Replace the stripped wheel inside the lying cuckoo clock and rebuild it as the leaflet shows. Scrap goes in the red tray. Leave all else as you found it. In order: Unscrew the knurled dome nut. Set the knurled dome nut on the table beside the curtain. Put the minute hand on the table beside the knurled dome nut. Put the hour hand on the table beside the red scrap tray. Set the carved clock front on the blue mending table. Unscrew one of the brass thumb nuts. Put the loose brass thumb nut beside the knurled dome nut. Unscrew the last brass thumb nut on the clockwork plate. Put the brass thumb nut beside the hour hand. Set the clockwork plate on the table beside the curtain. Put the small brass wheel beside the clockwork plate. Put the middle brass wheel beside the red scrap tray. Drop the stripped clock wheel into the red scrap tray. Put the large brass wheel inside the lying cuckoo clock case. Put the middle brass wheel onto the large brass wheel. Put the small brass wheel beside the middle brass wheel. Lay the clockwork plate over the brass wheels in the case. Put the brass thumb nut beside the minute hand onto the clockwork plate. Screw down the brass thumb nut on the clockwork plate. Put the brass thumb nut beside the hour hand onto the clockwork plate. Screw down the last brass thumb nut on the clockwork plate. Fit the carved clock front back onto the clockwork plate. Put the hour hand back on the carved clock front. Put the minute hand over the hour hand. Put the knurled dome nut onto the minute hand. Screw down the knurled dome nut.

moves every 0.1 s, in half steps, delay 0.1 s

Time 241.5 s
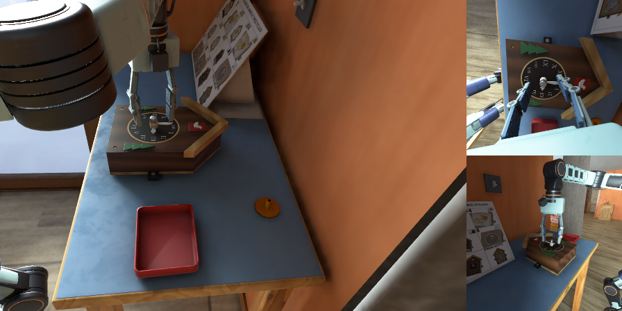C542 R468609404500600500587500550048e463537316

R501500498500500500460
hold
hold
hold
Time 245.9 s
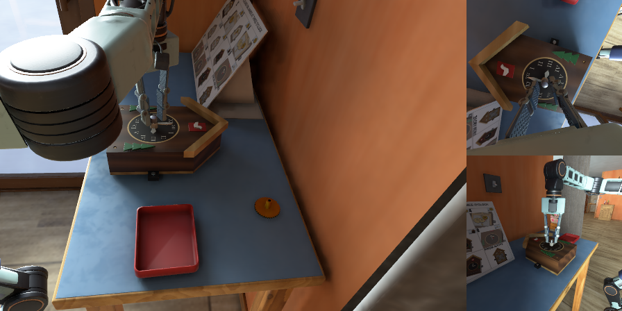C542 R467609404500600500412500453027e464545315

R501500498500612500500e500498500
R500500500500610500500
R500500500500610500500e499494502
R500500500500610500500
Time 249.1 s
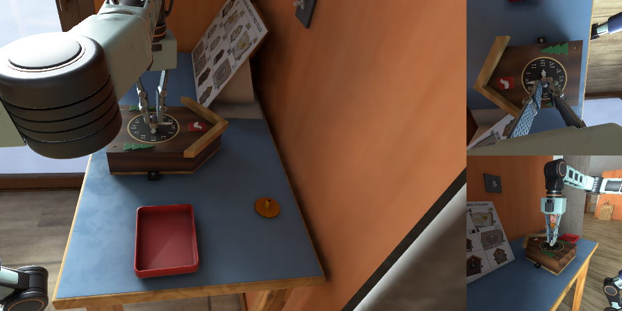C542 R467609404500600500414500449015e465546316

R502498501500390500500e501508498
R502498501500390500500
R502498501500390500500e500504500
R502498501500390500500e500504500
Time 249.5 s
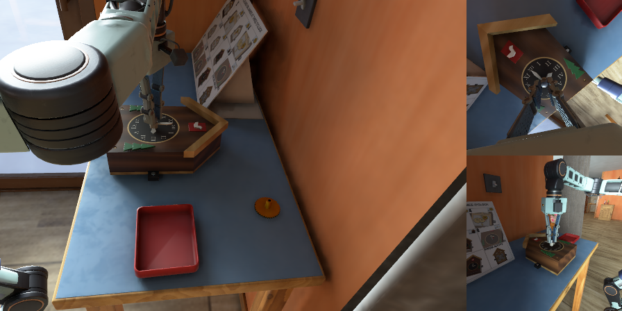C542 R467609404500600500480500402015e465547316

R502498501500390500500e500504500
R502498501500394500500e500502500
R502498501500412500500
R502498501500438500500e500500500
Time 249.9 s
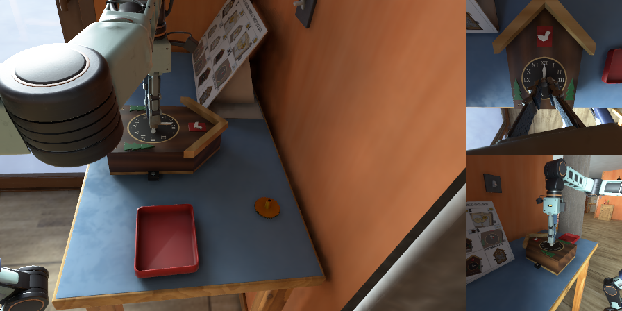C542 R467609404500600500557500418015e465547316

R502498501500466500500
hold
hold
hold
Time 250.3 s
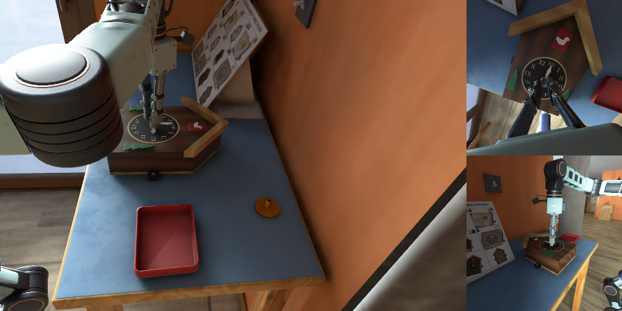C542 R467609404500600500573500432015e465547316

R502498501500524500514
R502498501500552500511e500500500
R502500501500580500500
R499502502500598500500e500500500
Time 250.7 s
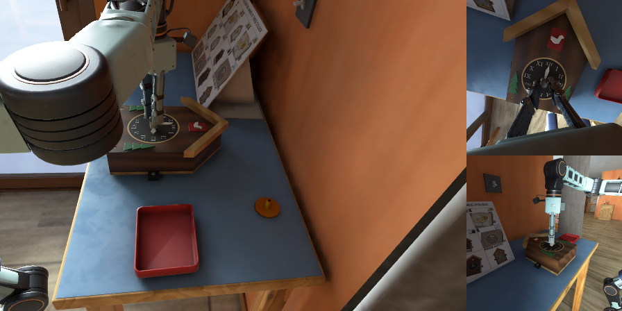C542 R467609404500600500553500415027e465547316

R500500500501608498500e500498500
R498500499501612498500e500498500
R499500498500612500500
R500500500500610500500e499494502
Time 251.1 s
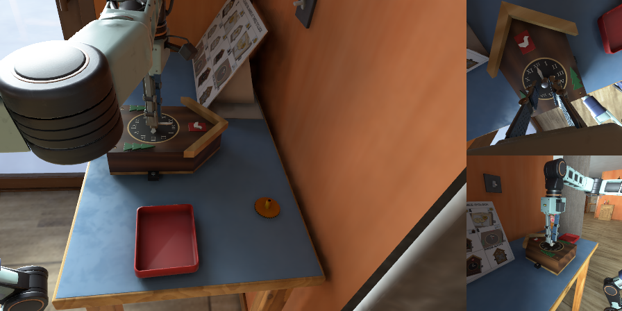C542 R467609404500600500475500403027e465546316

R502500501500610500500e500500500
R500500500500610500500
R500500500500610500500e499494502
R500500500500608500500
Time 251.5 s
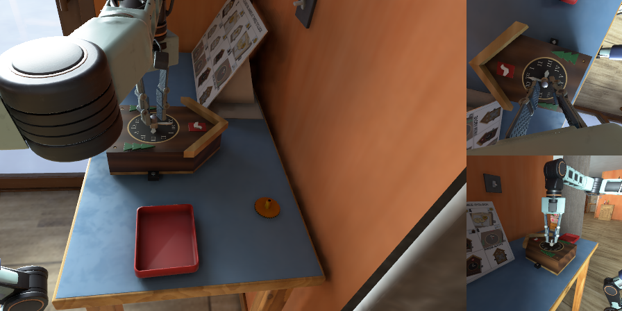C542 R467609404500600500411500454027e464545316

R500500500500610500500e499494502
R500500500500612500500e500498500
R500500500500610500500
R500500500500610500500e499490496
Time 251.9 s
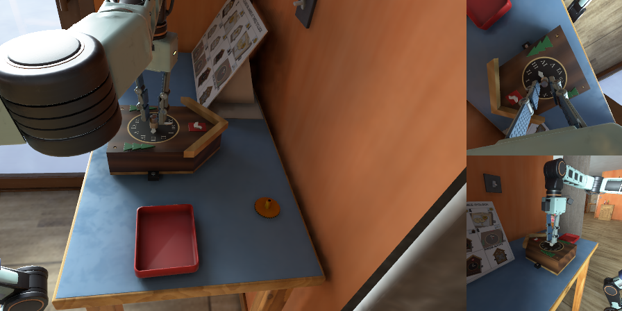C542 R467609404500600500406500534027e464543316

R500498500501610498500e499494496
R500500500501610498500e499496502
R500500500500610500500
R500500500500612500500e499488498
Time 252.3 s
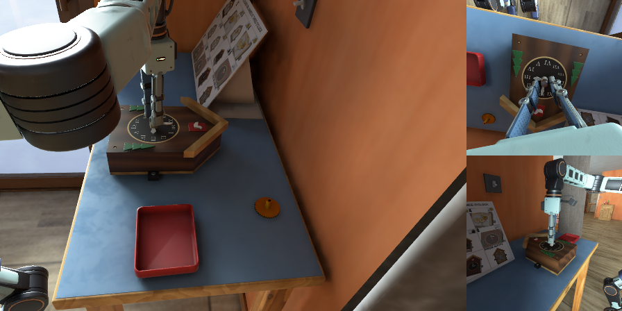C542 R467609404500600500453500588027e464542316

R500500500500610500500e499496502
R500500500500608500500
R500500500501610498500e499488498
R500500500501606498500
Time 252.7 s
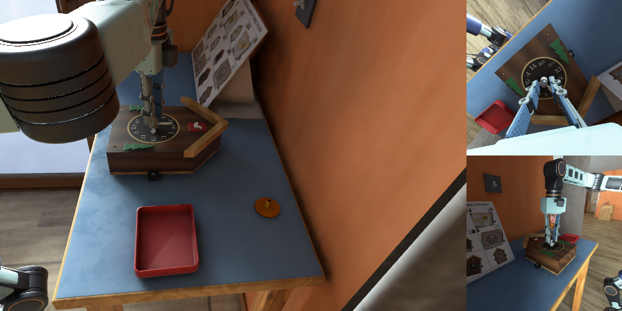C542 R467609404500600500543500590027e464539316

R500500500500588500500e499492498
R500500500500558500473
R500500500500510500500
R500500500500462500500e501506496
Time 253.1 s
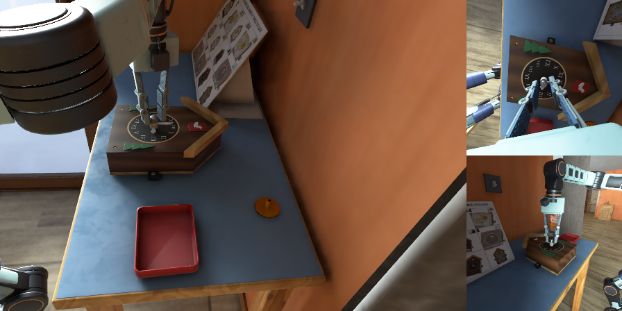C542 R467609404500600500584500554022e463537316

R500500500502424501500
R500500500502400501500e502514499
R499500502500390500500e502514501
R500500500500390500500e502512501
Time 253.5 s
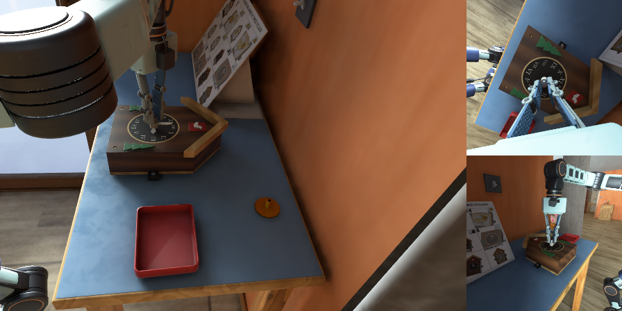C542 R467609404500600500539500592016e464540315

R500500500500390500500e502512501
R500500500499390502500e501512502
R500500500499390502500e501510504
R500500500500388500500e501508504
